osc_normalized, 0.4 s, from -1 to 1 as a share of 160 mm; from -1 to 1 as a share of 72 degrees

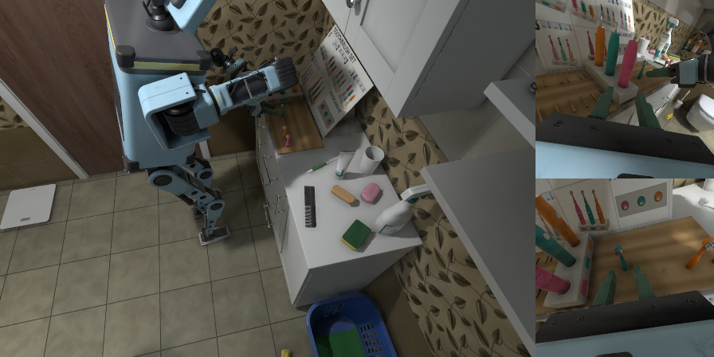R 426 -40 59, 83 -15 -54, -17 -98 0, 32. L 408 157 79, 55 -81 -20, -83 -56 0, 40. Base. Camera 11 -904 974, 23 50 -84, 92 -39 1

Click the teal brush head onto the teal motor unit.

[0.170, -0.015, -0.150, 0.005, 0.019, 0.031, 0.43, 0.000, 0.000, 0.000, 0.000, 0.000, 0.000, 0.27, 0.000, 0.000, 0.000]
